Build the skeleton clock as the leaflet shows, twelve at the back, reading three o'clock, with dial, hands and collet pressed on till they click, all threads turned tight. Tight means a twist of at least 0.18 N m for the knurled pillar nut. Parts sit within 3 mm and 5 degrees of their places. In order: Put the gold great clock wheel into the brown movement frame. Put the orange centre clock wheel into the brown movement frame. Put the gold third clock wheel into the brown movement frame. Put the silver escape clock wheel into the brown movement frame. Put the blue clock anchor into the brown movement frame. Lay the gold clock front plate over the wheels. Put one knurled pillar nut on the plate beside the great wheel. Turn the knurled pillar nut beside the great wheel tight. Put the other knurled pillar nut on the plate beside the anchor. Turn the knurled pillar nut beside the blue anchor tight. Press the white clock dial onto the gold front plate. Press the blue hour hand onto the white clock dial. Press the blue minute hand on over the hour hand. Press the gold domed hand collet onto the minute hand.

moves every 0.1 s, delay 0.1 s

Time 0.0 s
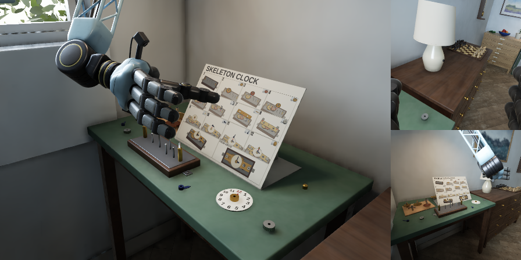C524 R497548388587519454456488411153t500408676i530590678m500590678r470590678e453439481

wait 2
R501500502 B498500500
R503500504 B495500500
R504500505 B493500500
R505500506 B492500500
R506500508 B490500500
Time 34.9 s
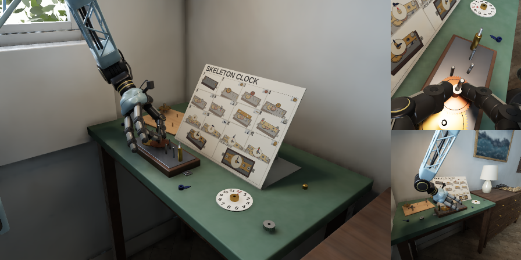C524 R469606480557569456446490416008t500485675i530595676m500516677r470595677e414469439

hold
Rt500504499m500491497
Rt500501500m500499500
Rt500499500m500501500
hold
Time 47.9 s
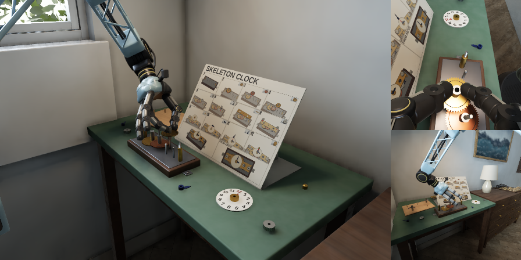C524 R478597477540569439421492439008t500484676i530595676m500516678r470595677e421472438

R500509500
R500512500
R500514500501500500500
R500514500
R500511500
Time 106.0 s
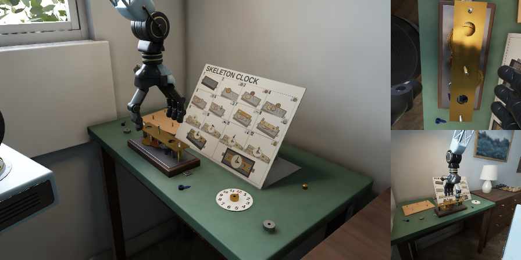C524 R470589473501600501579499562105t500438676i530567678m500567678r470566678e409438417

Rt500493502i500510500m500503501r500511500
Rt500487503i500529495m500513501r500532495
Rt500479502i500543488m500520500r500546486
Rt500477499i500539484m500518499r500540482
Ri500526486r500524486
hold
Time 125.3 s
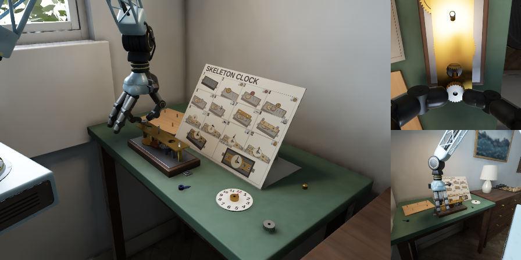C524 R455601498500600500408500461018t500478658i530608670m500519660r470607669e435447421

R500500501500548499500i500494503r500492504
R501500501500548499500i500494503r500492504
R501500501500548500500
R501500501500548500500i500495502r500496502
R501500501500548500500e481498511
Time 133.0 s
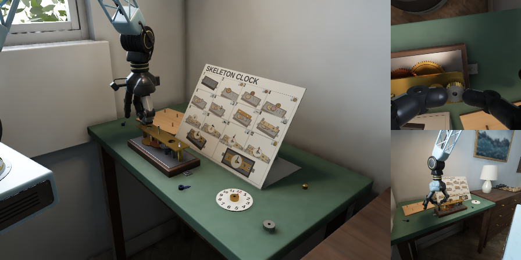C524 R455601499500600500470500595018t500477658i530596675m500518660r470603673e421446429

R502501500500548500500i500498501r500497502
R502500500500548499500e482501511
R502500499500549499500
R501501499500549500500r500499500
R501501499500548500500
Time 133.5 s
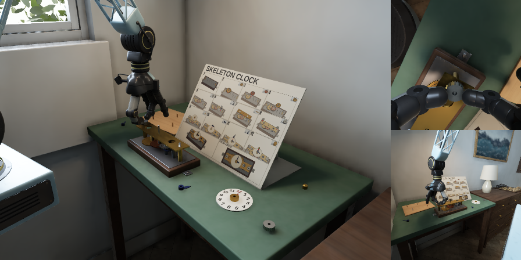C524 R455601499500600500558500582018t500477658i530594677m500518660r470600675e412446434

R501500499499548500500
R500500499499548500500r500498501
R500501499500548500500
R500501500500547499500
R500500500500533499500
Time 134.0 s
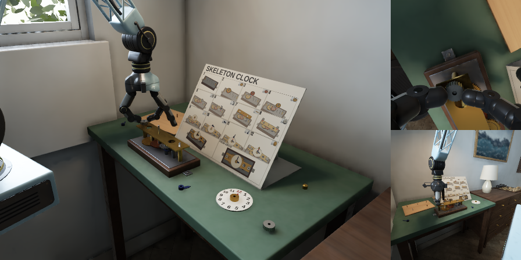C524 R456601498500600500600500505018t500477658i530594677m500518660r470598675e404447439

R500500500500514500500
hold
hold
R500500500500497500500t500505498m500493497r500499500
R500500500500492500500t500501499m500498499r500499500
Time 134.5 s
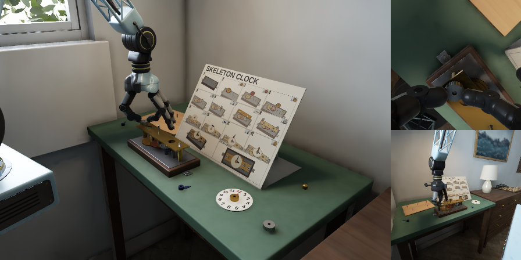C524 R456601498500600500600500494018t500477658i530594677m500518660r470597676e403447439

R500501501500476500500t500499500m500501500r500501500
R500501501500460500500r500501500
R500500500500453500500t500498500m500501500
R500500500500452500500t500498500m500502500
R500500500500453500500t500496500i500502499m500505500r500501499
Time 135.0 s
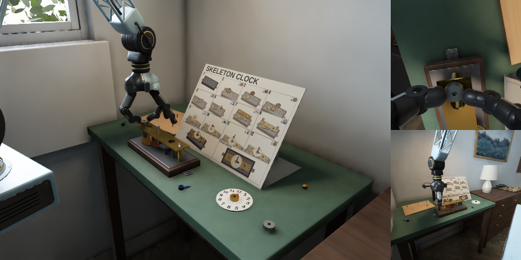C524 R456601499500600500581500559021t500476658i530594677m500519660r470598675e410446436

R500500500500453500500i500516492m500506500r500514492
R499500500500452501500t500498500i500517491r500516490
R500500500500452501500i500520487r500515490e512500493
R500500500500453500500i500516488r500511491
R499499500500453500500r500511491
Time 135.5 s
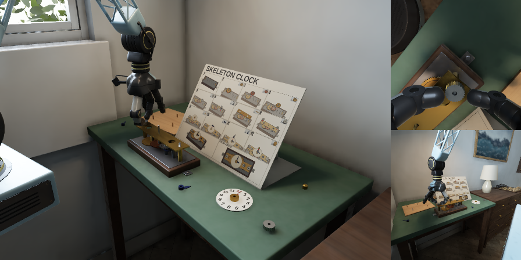C524 R455601499500600500504500600029t500473658i530617663m500525660r470616664e417446432

R500499499500453500500i500507494r500508493
R501500499500453500500r500505496
R500500500500452501500
R500500500500452501500i500501499r500501499
R500500499500453500500
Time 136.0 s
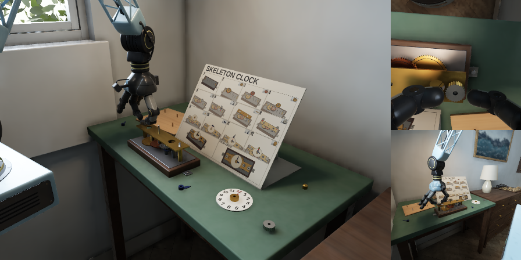C524 R455601499500600500424500565029t500473658i530624657m500525660r470624657e425446427

R499500499500453500500
R499500500500453500500
R501501500500453500500
R500501499500453501500
R500500499500453501500
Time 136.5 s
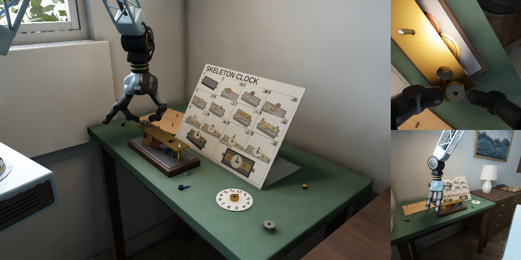C524 R455601499500600500402500481029t500473658i530624657m500525660r470624657e434447422

R501500499500453500500
R500500500500452500500
R500500500500452500500
R501500499500453500500
R500500499500469500500
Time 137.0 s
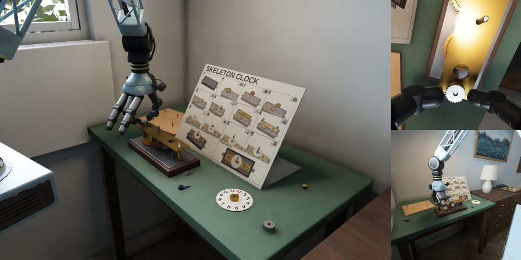C524 R455601498500600500454500411029t500473658i530624657m500525660r470624657e444450417

hold
hold
hold
Rt500502500m500499500
Rt500505500m500495500
hold
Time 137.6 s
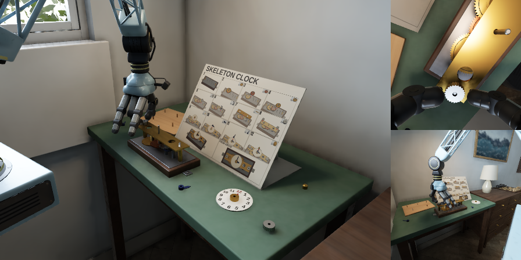C524 R455601498500600500462500407028t500473658i530624657m500525660r470624657e445450416

Rt500504500m500495500
Rt500503500m500495500
Rt500498500m500495500
R500500500t500499499m500499499
Rt500502498i500497503m500496497r500497503
R500500501500502500500i500493506m500496497r500496504
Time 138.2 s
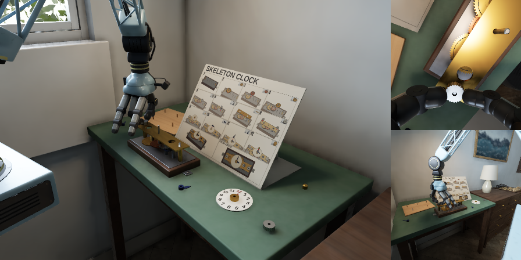C524 R455601498500600500462500407019t500476658i530624657m500519660r470624657e445450416

R500500501500519501500t500503499i500493506m500495498r500494505
R500500501500538501500i500495504m500494498r500492506
R500500500500547500500t500503499i500494504r500492506
R500500501500549499500i500494504m500493497r500492505
R500500501500549500500t500505498i500493505m500492497r500493505e478494512
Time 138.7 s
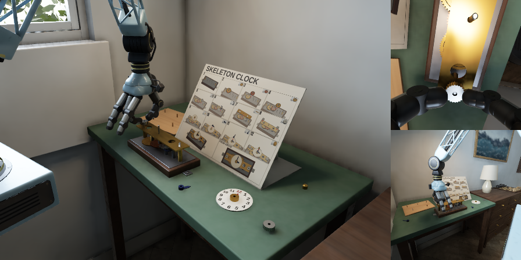C524 R455601498499600501419500442018t500477657i530615665m500518660r470614665e438448420

R500500501500548500500i500492505m500491496r500493505
R500500501500548500500t500506498i500492505m500490496r500494504
R500500501500548500500i500493504m500489495r500492504
R500500501499548500500t500507497i500493504m500488495r500494503
R500501501499548499500i500493504m500487494r500493504
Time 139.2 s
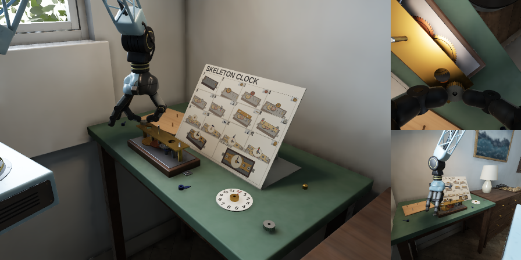C524 R455601499499600501404499529018t500477658i530604672m500518660r470603672e428446425

R500501501500548499500i500494503r500494503
R501501501500548500500
R501501501500548500500t500508496i500496501r500497502
R501501501500548499500
R501501501500548499500
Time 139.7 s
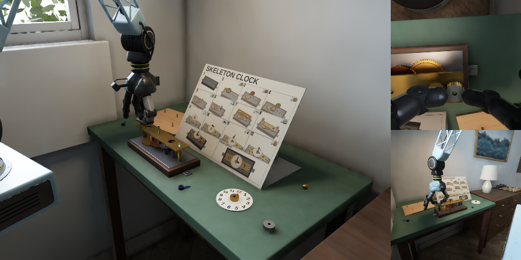C524 R455601499500600500464500593017t500477658i530596676m500518660r470597676e420446430

R501501501500548500500
R501501501500548500500
R501501501500547500500
R501501500500547499500
R501501500500548499500
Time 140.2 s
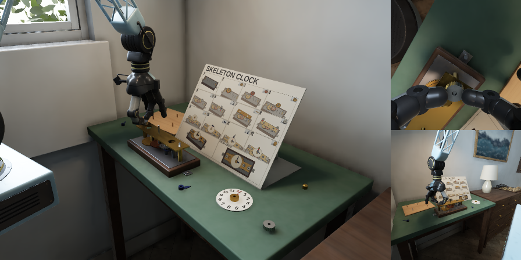C524 R455601499500600500551500586017t500477658i530595676m500518660r470596676e412446434

R501501500500548500500
R501500500500548500500
R501501500500548499500e481504512
R501501500500547499500
R500501500500532500500
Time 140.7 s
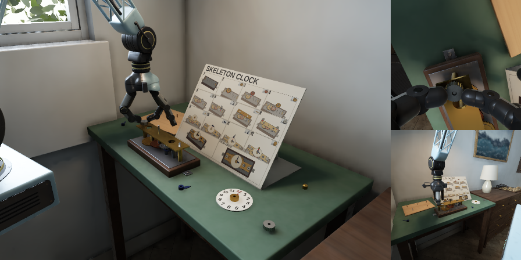C524 R456601499500600500599500513017t500477658i530595676m500517660r470596676e403447439

hold
hold
R500501501499497499500t500507496i500500501m500490495
R500501501499492500500t500503499m500496498
R500501501500476500500t500499500i500499500m500500501
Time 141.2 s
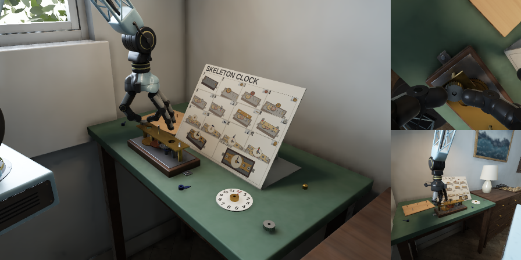C524 R456601499500600499600500495017t500477658i530595676m500518660r470596676e403448440

R500502501500460500500i500499500m500501500
R500503500500452500500t500499500i500500499
R500503500500451500500t500498500m500502500
R500502499500451501500t500497500i500503499m500503500r500502499
R500503499500452501500t500494500i500509496m500508500r500508496
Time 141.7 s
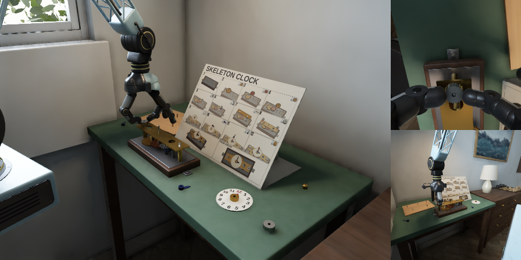C524 R456602499501600500576499565021t500475658i530594676m500519660r470596676e411446436

R500502500500452500500i500515492r500516491
R499500500500452500500t500498500i500517490m500504500r500520487
R499499500500452501500t500501500i500515490m500501500r500518487
R500500499500453501500i500512492m500499500r500512490
R500500499500453500500i500509493r500508494
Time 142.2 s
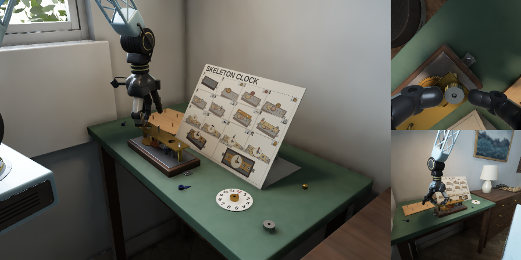C524 R455602499500600500495500600031t500472658i530615664m500526660r470618662e419446431

R500500500500453500500i500507495
R500500500500453501500r500503498
R500500499500453501500
R500500499500452500500i500501499
R500500500500452500500
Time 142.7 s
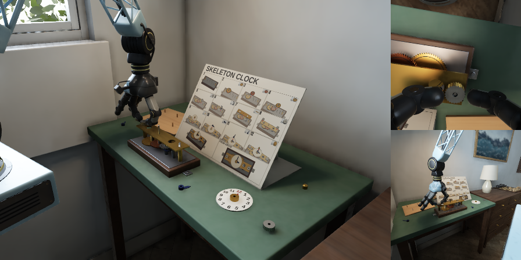C524 R455602499500600500419500558030t500472658i530624657m500525660r470625657e428447426

R500501500500453501500e514502493
R500500500500453501500
R499500500500452500500
R500500499500451500500
R501500499500450501500
